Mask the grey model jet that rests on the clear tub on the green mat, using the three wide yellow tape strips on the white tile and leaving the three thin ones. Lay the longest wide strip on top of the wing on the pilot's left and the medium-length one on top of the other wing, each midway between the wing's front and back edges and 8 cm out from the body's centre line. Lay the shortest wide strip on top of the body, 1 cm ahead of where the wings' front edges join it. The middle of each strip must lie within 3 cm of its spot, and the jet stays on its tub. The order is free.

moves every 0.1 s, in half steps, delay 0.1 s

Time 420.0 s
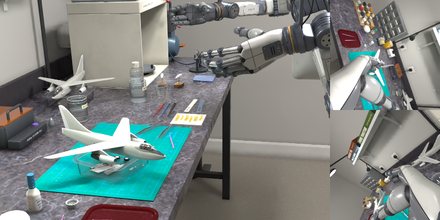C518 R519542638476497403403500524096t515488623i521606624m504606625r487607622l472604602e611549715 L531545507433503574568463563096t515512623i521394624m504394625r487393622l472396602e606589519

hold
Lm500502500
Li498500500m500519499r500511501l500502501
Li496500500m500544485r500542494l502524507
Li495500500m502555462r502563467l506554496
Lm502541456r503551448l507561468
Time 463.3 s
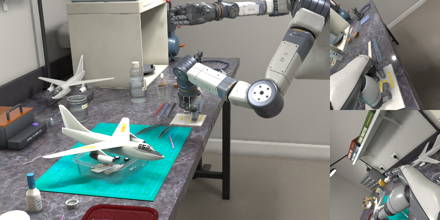C518 R519542638476497403403500524096t515488623i521606624m504606625r487607622l472604602e611549715 L519623598500600500487500401001t518465606i519442608m507456574r490460566l479461560e561587532

Li500505500
Li500505500
Lt500503500i500503500
Lt500501499i500501499m500500499l500500499
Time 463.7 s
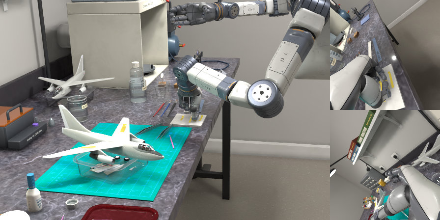C518 R519542638476497403403500524096t515488623i521606624m504606625r487607622l472604602e611549715 L519623598500600500487500401000t518463607i519446608m507456574r490460566l479461560e561587532

L500502498t500499498i500502498m500500497r500500497l500500498
Lt501497498i501502498l501500497
Lt501496498i501504498m500500497r500500497
Lm500500497r500500497l501499497
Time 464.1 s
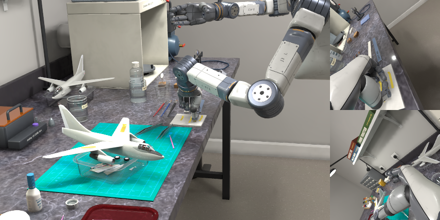C518 R519542638476497403403500524096t515488623i521606624m504606625r487607622l472604602e611549715 L519623598500600500487500401000t518463605i520448607m507456571r491460563l479461557e561587532

L500498500t500498500i500502500m500500497
Li500502500m500500497r500500497l500500498
L498496498t500498500m500500497r499499498l500500498
L498494498502500500500i500503499m500500497l500499498
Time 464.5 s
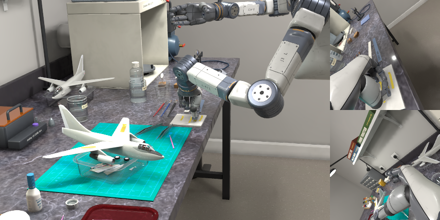C518 R519542638476497403403500524096t515488623i521606624m504606625r487607622l472604602e611549715 L519623598500600500487500401000t518462605i519449607m507456568r491460560l479461555e561587532

L500494496504500500500t500497499
L500494496514500496500t500496499i501504498r500499499l500499499
L498492494526500492500m500499498r500499498l500499499
L496492492530500492500l500499498
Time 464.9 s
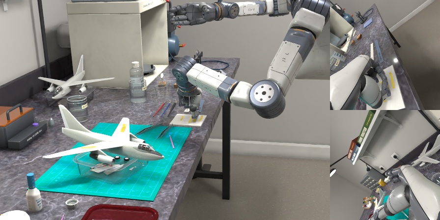C518 R519542638476497403403500524096t515488623i521606624m504606625r487607622l472604602e611549715 L519621597503599510487511401000t518461605i520449608m507456565r490459558l479459553e563587530

L498494492530500494500m500499498r500499498
L498496492526500494500i500505497
L498496492520500494500r500499499
L498496494516500496500
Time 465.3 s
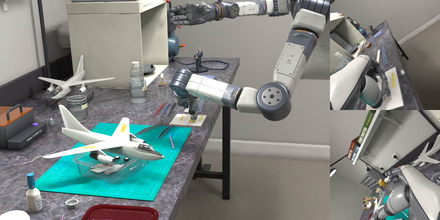C518 R519542638476497403403500524096t515488623i521606624m504606625r487607622l472604602e611549715 L519619596508595529488530405000t517461606i519449608m507455563r490458556l478458551e566588529

L498496494514498498500
L498496492514500496500
L498496494516500496500
L498494496516500496500
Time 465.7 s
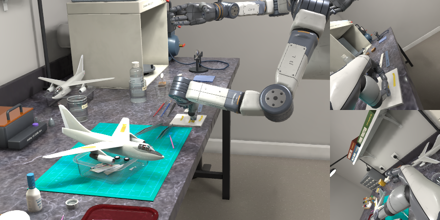C518 R519542638476497403403500524096t515488623i521606624m504606625r487607622l472604602e611549715 L518618595510591540489541409000t517461606i519449608m507455563r490458556l478458551e568589529

L500492498512500496500
L500488500
L500484500498500500500
L500480500496500502500
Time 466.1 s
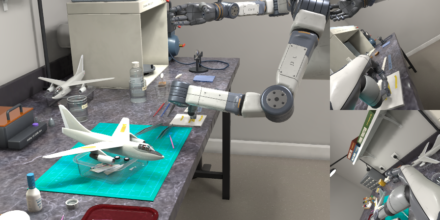C518 R519542638476497403403500524096t515488623i521606624m504606625r487607622l472604602e611549715 L518616595511589544490545411000t517461606i519449608m507455563r490458556l478458551e568589529

L500480500496500502500
L500486500
L500494500
hold
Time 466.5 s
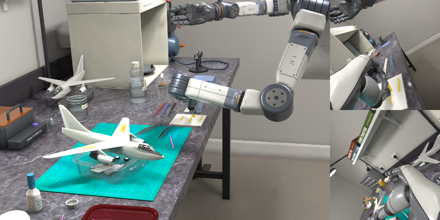C518 R519542638476497403403500524096t515488623i521606624m504606625r487607622l472604602e611549715 L519613595510590543489544411000t517461606i519449608m507455563r490458556l478458551e567588528

Lt501496498r500499499
hold
L498488496
L494470488498498502500
L488456476494490506500
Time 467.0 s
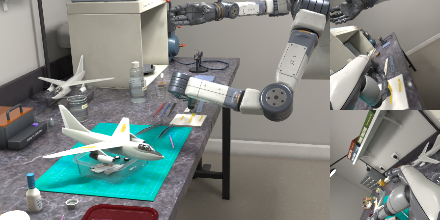C518 R519542638476497403403500524096t515488623i521606624m504606625r487607622l472604602e611549715 L518611594510590543489544411000t517461606i519449608m507455563r490457556l478458551e567588527

L486448466490480510500
L484452462486476516500
L482456460484474518500
L482464460486472520500
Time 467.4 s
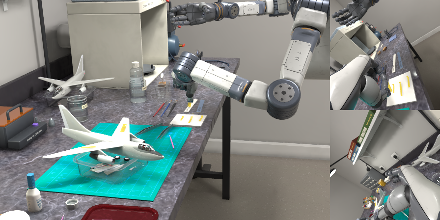C518 R519542638476497403403500524096t515488623i521606624m504606625r487607622l472604602e611549715 L514599586493594533501534406000t517461606i519449608m507455563r490457556l478458551e570582518

L482470460486472520500
L482476460488472520500
L482478458488472520500
L482482458488472520500
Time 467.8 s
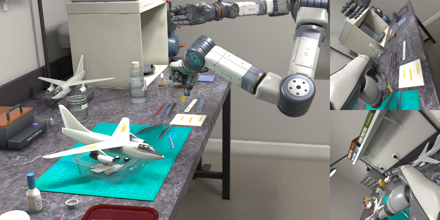C518 R519542638476497403403500524096t515488623i521606624m504606625r487607622l472604602e611549715 L509593576472594521517526405000t517461606i519449608m507455563r490457556l478458551e576579511

L480484458488472520500
L478484454490470520500
L476486450492470518500
L472488444496468516500
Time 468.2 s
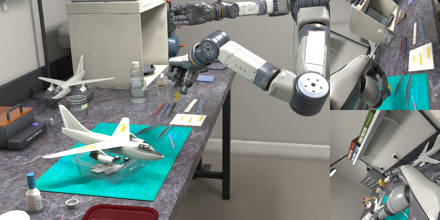C518 R519542638476497403403500524096t515488623i521606624m504606625r487607622l472604602e611549715 L504590567457590508532523408000t517461606i519449608m507455563r490457556l478458551e581577508

L464488434500466512500
L462490426504464506500e514512508
L458490422506464502500e506512508
L458494422508466496500
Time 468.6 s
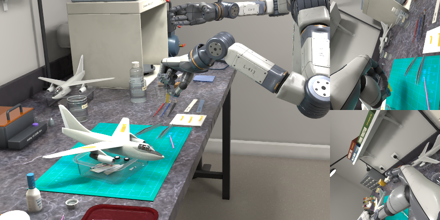C518 R519542638476497403403500524096t515488623i521606624m504606625r487607622l472604602e611549715 L495587550451587496555527421000t517461606i519449608m507455563r490457556l478458551e586580509

L460496426512470488500
L462496432514474480500
L466500440512478474500
L464502442512480472500
